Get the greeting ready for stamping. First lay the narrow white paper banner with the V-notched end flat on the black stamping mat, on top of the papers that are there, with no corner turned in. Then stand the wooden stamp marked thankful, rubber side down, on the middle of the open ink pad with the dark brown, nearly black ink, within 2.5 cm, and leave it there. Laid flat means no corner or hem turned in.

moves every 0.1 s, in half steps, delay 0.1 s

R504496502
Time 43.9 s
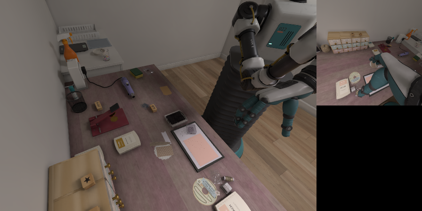C545 R575575308490591459403500524096t515488623i521606624m504606625r487607622l472604602e613586383

Rm500498500
Ri498500500m500481499r500489501l500498501
R501496502i496500500m500456485r500458494l502476507
Ri495500500m502444462r502436467l506446496
Rm502457456r503447447l507438468
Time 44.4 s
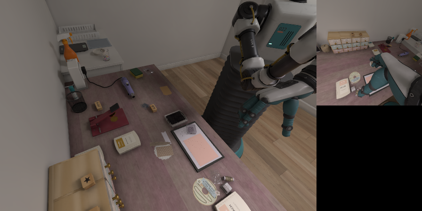C545 R575575308490591459403500524081t515488623i518606624m504563611r488565615l474579609e613586383

Ri498500500m502481467r502475452l504461454
Rm501495486l501487464
Rm500498493l501500483
Rm500500495r500500498l501500495
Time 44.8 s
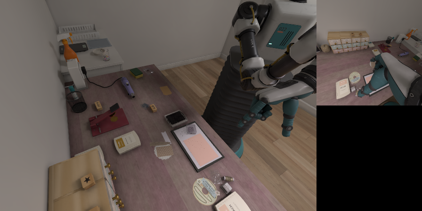C545 R575575308490591459403500524072t515488623i516605624m506543578r490540567l478539563e613586383

Rl501500496
R498496501498500501500
R492496499497502505500
R486496498495504509500
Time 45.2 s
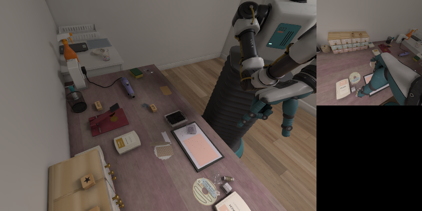C545 R574574308489590458403499524072t515488623i516605624m506544574r490540567l479539560e613586383

R478494497493504511500
R472490497490504513500
R463488496488506517500
R459488497488506520500
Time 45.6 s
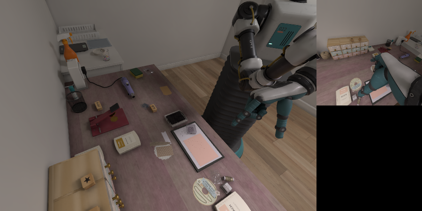C545 R568573306479586453404492528072t515488623i516605624m506544574r490540567l479539560e612588384

R453484496485506522500
R449480497483506526500
R446476497481506528500
R446474499481506531500
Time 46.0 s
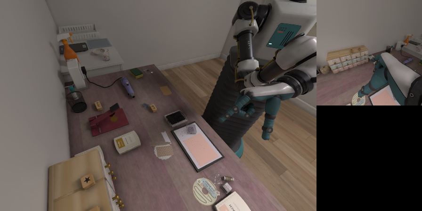C545 R554569305461573444409477534072t515488623i516605624m506544574r490540567l479539560e609591386

R446468499479504535500
R450466501479502537500
R451460503478500540500
R457458504478498540500
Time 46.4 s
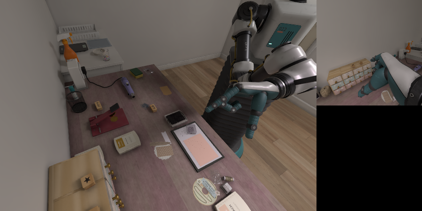C545 R544563305445554436416461539072t515488623i516605624m506544574r490540567l479539560e605596390

R461454503478494543500
R471454502479492545500
R481452502482488548500
R491454502483484549500
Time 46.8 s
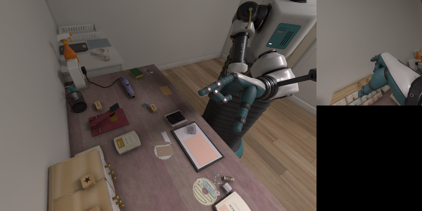C545 R537553305437526427429443541072t515488623i516605624m506544574r490540567l479539560e600601396

R502456499486480550500
R510462497489478550500
R518468491494474551500
R523476484500470551500
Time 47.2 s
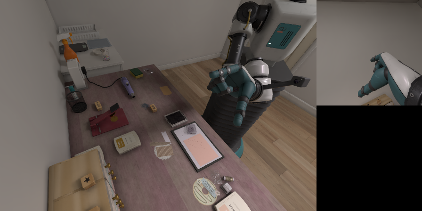C545 R538544303444499417447423536072t515488623i516605624m506544574r490540567l479539560e595605402

R524488479507470551500
R526500474511468550500
R524514473517468548500
R523528474523466545500
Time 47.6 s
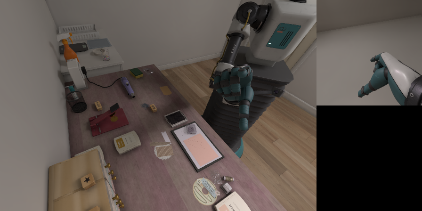C545 R543544297466491406471407520072t515488623i516605624m506544574r490540567l479539559e587607407

R523542477528466542500
R519554482531466539500
R514566489536466535500
R508574497539468533500
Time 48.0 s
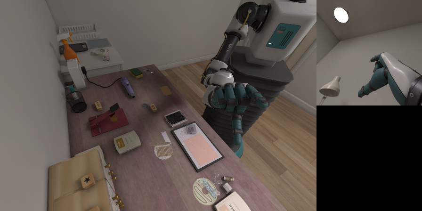C545 R547556293490506401496400495072t515488623i516605624m506544574r490540567l479539559e577606413

R502586503544470529500
R494590512544472526500
R486596521546476522500
R479600532549478520500
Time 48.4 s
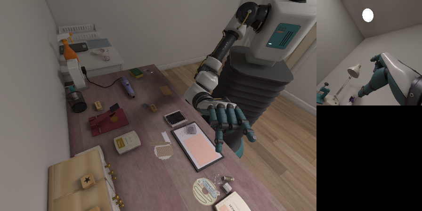C545 R546577295506536407518408466072t515488623i516605624m506544574r490540567l479539559e569604418

R474604541552482517500
R467604549552486515500
R461604557553490512500
R457600565551492510500
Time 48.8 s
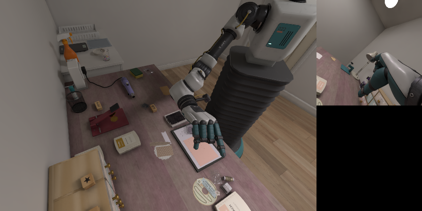C545 R539601305509568427532429438072t515488623i516605624m506544574r490540567l479539559e562602423

R456592570550494509500
R456584573548496506500
R459574574545498505500
R460564572542500505500
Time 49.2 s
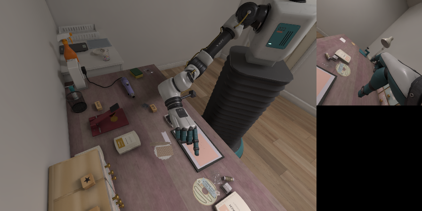C545 R530620321508589454537455419072t515488623i516605624m506544574r490540567l479539559e558600428

R464554567538502503500
R469542560532502502500
R475534555528502503500
R479526547524502501500
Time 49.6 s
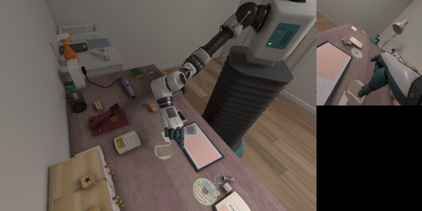C545 R523631335506597477536476410072t515488623i516605624m506544574r490540567l479539559e555599431

R486518537518502501500
R490510526512502503500
R495504517507500502500
R499498508503500500500
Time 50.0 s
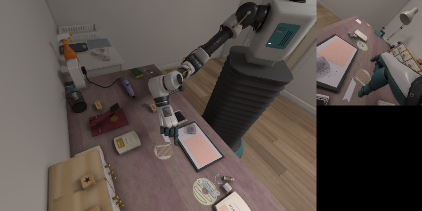C545 R520634341505599487536486408072t515488623i516605624m506544574r490540567l479539559e554598432

hold
R503496500
hold
hold
hold
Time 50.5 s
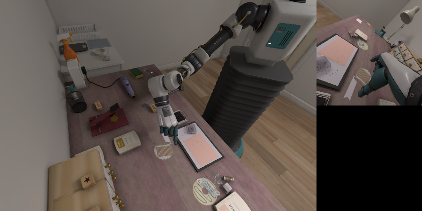C545 R520634341505599487535486407072t515488623i516605624m506544574r490540567l479539559e554598432

hold
R504492502
hold
hold
R504496502
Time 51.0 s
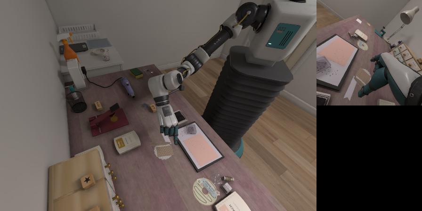C545 R520634341505599487535486407072t515488623i516605624m506544574r490540567l479539559e554598433

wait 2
R502516503t500506502i499494502
R504538505500498500500t500502501i500497501
R508552507t500505501i500496501m500500498r500501498l500501498
R507552505t500505500i500496500m500499500r500501500l501500500
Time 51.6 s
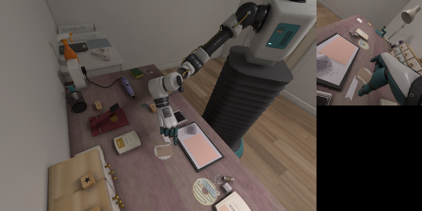C545 R520639342505599487536486408067t515491624i515601625m506544574r490540566l479539559e555600432

R507546505i500497500m500500501l500500501
R507538505r500500501
R504526505
R502520503t500501499
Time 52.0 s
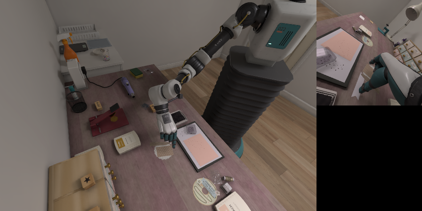C545 R521649343505599487536486408057t515497625i515594627m506544574r490540566l478539560e557602432

R503516500
R503516500t500504501i500505499m500500499r500500499l501500499
Rt500505501i500503499m500500497r500500497l501500498
Rt499501500i499503498m500499500r500500499l501500500
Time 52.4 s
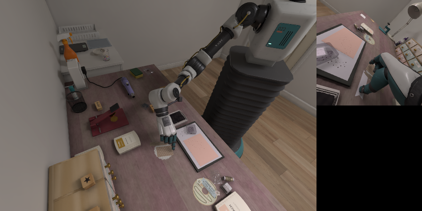C545 R521652342505599487536486408058t516497624i515595627m506544574r490540566l479539560e558602431

R501504502500498500500i500501499m500500501r500500501
Rt499501500r500500501l500500501
Rt499506501i500497501m500500498r500500499l500500499
R502504503m500500497r500500497l500500497
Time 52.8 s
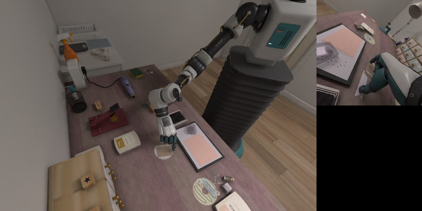C545 R521652342505599488537487408058t517497624i515597626m506544574r490540566l479539560e558602430

R499504508m500500497r500500497
R494504518m500500497r500500497l500500498
R487504528m500500497r500501498l500501498
R480504536r500501498
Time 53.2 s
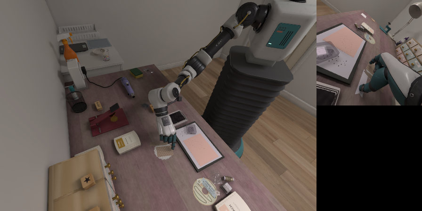C545 R520652344505599488537487408049t517504625i515593627m506544570r490540562l479539557e557601433

R478506540
R478506540t498490499i500502499m500500505r500500502l500500502
R485506532t498487498r500500502
Rt498486498m500500505
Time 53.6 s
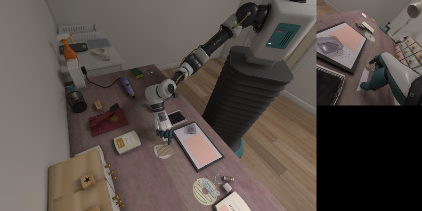C545 R516652351505599488537487408047t516506626i515594626m506543571r490541562l478540556e554600438

Rt499487497r500500502l500500502
Rt499490498r500500502
R502504506r500500502
Rt500496499
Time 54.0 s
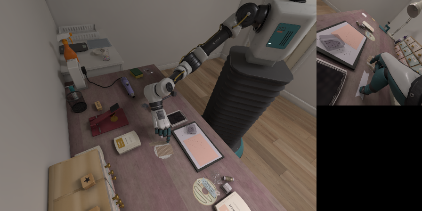C545 R515652352505599488537487408060t514495623i515595626m506544574r490541565l478540559e553600439

Rr500499501l501499501
Rt501498500
R502500503
R502490506
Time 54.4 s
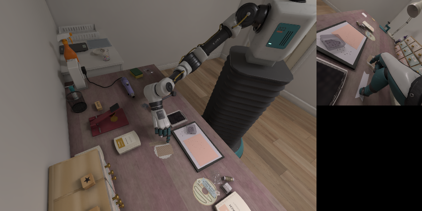C545 R515652352505599488537487408061t514493623i515595626m506544574r490540566l479539560e553600439

R499480508500500500500t501501501
R492480519507500502500t501504501
R487488528515500506500t500505501
R486498531516498508500t500504501
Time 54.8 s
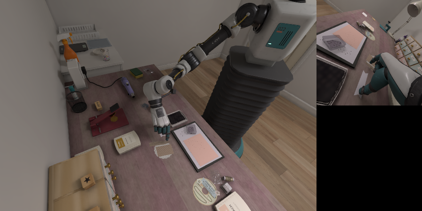C545 R513650356503600493537492407059t515496624i515595626m506544574r490540566l479539560e552599441

R490502526515498506500t500503500
R492508516511500504500
R499514508504500502500
R502518503
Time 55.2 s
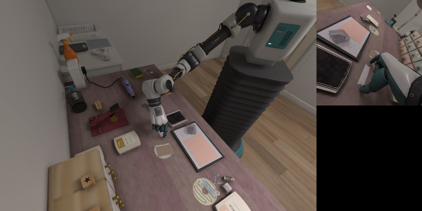C545 R511653360500600500538500407056t515499624i515595626m506544574r490540566l479539560e552599440

R501516502
R501510502
hold
hold
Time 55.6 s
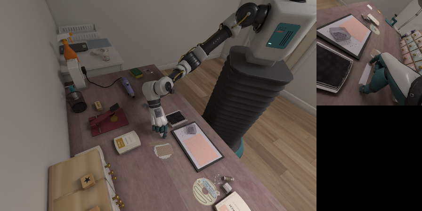C545 R511654360500600500538500408056t516498624i515596625m506544574r490540566l479539560e552599440

Rt500507500i500495500
Rt500513500i500489500
Rt500514500i500488500
Rt499515500i500487500
Rt499514500i500487500
Rt500503501i501497501
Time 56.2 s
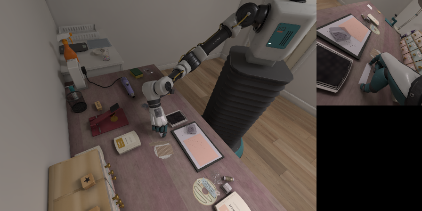C545 R511654360500600500538500408044t515507624i514587625m506544574r490540566l479539560e552599440

Rt500508500i501493500m500500498r500500499l500500499
Rt501509500i501492500m500500497r500500497l500500497
Rm500500497l501500497
Rm500500497r500500497
Rt500509500i500493500m500500497r500500497l501501497
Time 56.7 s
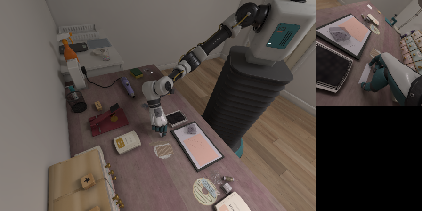C545 R511654360500600500538500408038t515510624i515584625m506544571r490540563l479539557e552599440

hold
Rt500508500i501493500m500500497r500500497
Rt500508500i501493500m500500497r500501497l500500498
hold
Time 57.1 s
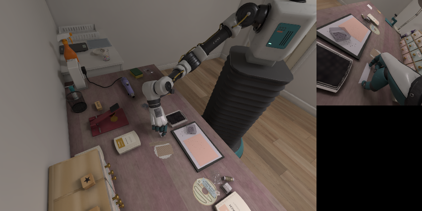C545 R511654360500600500538500408033t515514624i515581625m506544568r490540560l479540554e552599440

R504510502t500507500i501493500m500500497l500501498
Rt501507499i501493499m500501498r499501499
hold
Rt500508499i500493499r499501499
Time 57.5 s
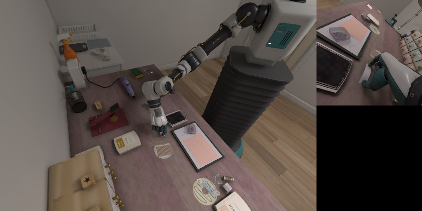C545 R511654360500600500538500407030t515516624i515578625m506544565r490541558l479541552e552599439

Ri500494500r500501499
hold
Rt501507500i501495500
hold
Rt500504500i500497500m500500501r500500501l500500501
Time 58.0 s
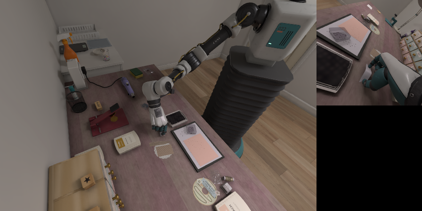C545 R511654360500600500538500408024t515521624i515574625m506545565r490542557l479541552e552599439

Rm500499502r500500502l500499502
Rt500502500i500498500m500499503r500499503l500499503
R504508502i500499500m500499503l500500502
R504500502t500497500i500503500m500500504r500500502l500500502
R504490502t500489501i500511501m500500505r500499504l501499503
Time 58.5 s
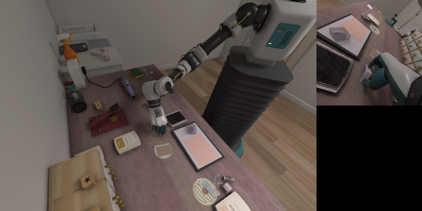C545 R511654360500600500538500408024t515520624i515574625m506543568r490541561l478540555e552599440

R504478502t500484500i500515500m500500506r500499505
R501470502t500485500i500513500r500499505l501499503
R502478503t500492500r500500502l500500502
R504490502r500500501
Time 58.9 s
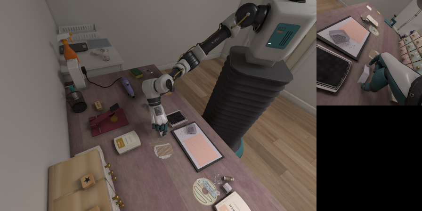C545 R511650360500600500538500408048t515504625i515590625m506543574r490540566l479539559e551598441

Rl500500501
hold
hold
R502492503499514496500t500509499i500488500
R502490503497526492500
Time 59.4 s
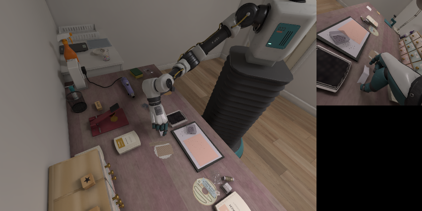C545 R511650360501600500535499406046t515505625i515588625m506543574r490540566l479539559e551598442

R501488504495534491500t500510500i500488500
R501490504495538491500t500511500i500494500
R502492503495540491500t500510500i500495500
R502494503495540491500i500495500
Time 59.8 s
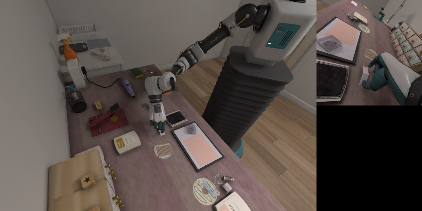C545 R511649360507600496509495401026t515519624i515576625m506543574r490540566l479539559e551599450

R501494502494538489500t500502500i500496500
R502496503496538488500t500499500i500498500
R502498503496538488500t500499500i500498500m500500499r500500499l500500499
R501498502495540491500t500501500l501500500
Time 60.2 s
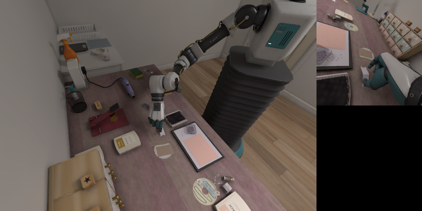C545 R511648360513599490482492402023t515520624i515573625m506543574r490540566l479539559e552600456

R501498502495540491500l500500499
R502498503496538488500t501500500m500500501r500500501l500500501
R502500503496538488500t500501500
R501500502495538491500
